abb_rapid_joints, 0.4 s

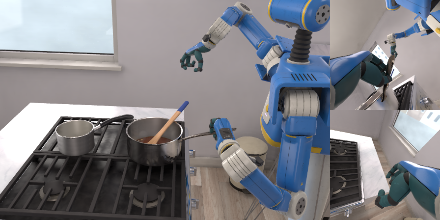R joints 112 76 -81 134 -94 85 -56, 462 -119 255, 9 29 -95, 82 -56 -9, 26, tips 16 18 107, 17 76 107, 6 43 74. L joints -4 14 48 131 120 -96 -40, 327 261 176, 32 -77 -55, -24 49 -84, 5, tips 16 -35 124, 22 -57 125, 5 -53 125. Torso joints 622. Base. Camera 329 1217 694, 16 -89 -42, -98 -19 2
T_ROB_R: MoveAbsJ [112.2,75.6,-80.9,134.3,-94.0,85.3,-56.4], vmax, fine, tool0;
T_ROB_R: g_MoveTo 26.3;
T_ROB_R: Set_thumb [16.4,18.3,106.6];
T_ROB_R: Set_index [16.5,75.8,107.2];
T_ROB_R: Set_middle [6.3,43.5,74.4];
T_ROB_L: MoveAbsJ [-4.2,13.5,47.7,131.2,119.8,-95.6,-40.2], vmax, fine, tool0;
T_ROB_L: g_MoveTo 4.6;
T_ROB_L: Set_thumb [15.7,-35.0,124.0];
T_ROB_L: Set_index [21.6,-56.5,124.7];
T_ROB_L: Set_middle [4.7,-52.7,124.6];
Set_torso [621.9];
Set_base [0.0,0.0,0.0];

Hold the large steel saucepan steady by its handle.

T_ROB_R: MoveAbsJ [112.1,76.1,-80.9,134.3,-93.9,85.4,-56.9], vmax, fine, tool0;
T_ROB_R: g_MoveTo 26.6;
T_ROB_R: Set_thumb [16.3,18.3,106.6];
T_ROB_R: Set_middle [6.3,43.5,74.6];
T_ROB_L: MoveAbsJ [-4.2,13.7,47.7,131.3,119.8,-95.6,-40.2], vmax, fine, tool0;
T_ROB_L: g_MoveTo 0.0;
T_ROB_L: Set_thumb [14.9,-48.5,119.4];
T_ROB_L: Set_index [20.7,-48.5,121.7];
T_ROB_L: Set_middle [4.2,-48.7,122.8];
